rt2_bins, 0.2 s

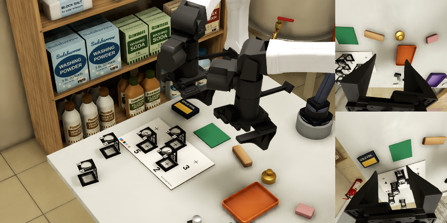R 282 -160 118, 0 5 -100, -6 100 5, 75. L 261 73 136, 5 2 -100, 3 100 2, 75. Camera 929 887 1057, -36 -69 -63, -88 47 -1

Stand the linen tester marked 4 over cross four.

0 128 128 128 128 128 128 31 128 128 128 128 128 128 0
